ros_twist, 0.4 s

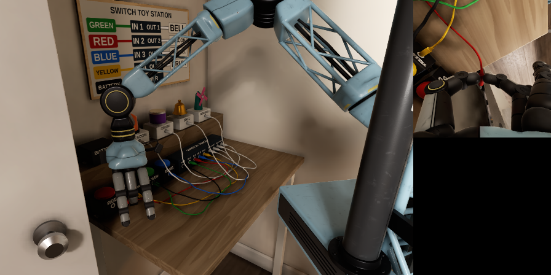R 310 597 103, -15 -3 -99, -96 -23 15, 4, tips 0 -16 158, 30 111 167, 0 11 160, -30 112 167. Base. Camera -346 504 528, 92 -17 -35, -18 -98 0

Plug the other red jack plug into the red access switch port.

twist: {linear: {x: 0.017, y: 0.008, z: -0.010}, angular: {x: 0.00, y: 0.07, z: -0.70}}
gripper: {position: 0.000}
thumb: {thumb_x: 0.000, thumb_y: 0.005, thumb_z: -0.003}
index: {index_x: 0.000, index_y: -0.006, index_z: 0.003}
middle: {middle_x: 0.000, middle_y: -0.010, middle_z: -0.005}
ring: {ring_x: 0.000, ring_y: -0.007, ring_z: 0.003}
cmd_vel: {linear: {x: 0.000, y: 0.000}, angular: {z: 0.000}}
